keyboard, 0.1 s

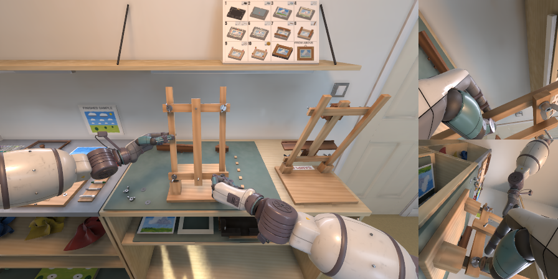R 56 459 485, -2 26 97, -99 -17 3, 0, tips 26 45 152, 24 76 155, 9 55 93. L -154 325 585, 98 -20 6, 0 -27 -96, 1, tips 21 -44 153, 24 -74 155, 9 -56 78. Base. Head 0 30. Camera 1443, 0 50 87, 100 0 0

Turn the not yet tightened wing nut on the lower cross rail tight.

R> r4 s2 z4 L> x1
